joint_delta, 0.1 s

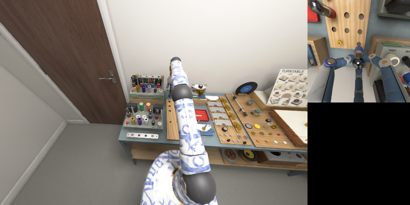R joints -11 61 -21 39 18 81 -67, 700 42 1027, 3 -1 -100, 43 90 1, 22, tips 0 -20 146, 16 10 146, -16 10 146. Torso joints 591. Base. Head 3 48. Camera 19 156 1613, 67 4 -74, 5 -100 0

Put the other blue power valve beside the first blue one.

R469443466536516516506485t500527485i469480477m530482478 B500500500
